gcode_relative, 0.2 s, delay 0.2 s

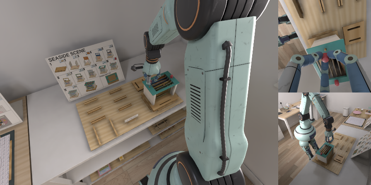R 439 -129 205, 0 0 -100, 68 -74 0, 12, tips 0 -13 146, 14 7 146, -11 7 146. Base. Head -30 52. Camera 34 173 756, 53 -30 -79, -50 -87 0

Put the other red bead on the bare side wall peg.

G91 G1 X0.1 Y-0.1 Z-1.5 A0.0 B0.0 C0.0 S0.3
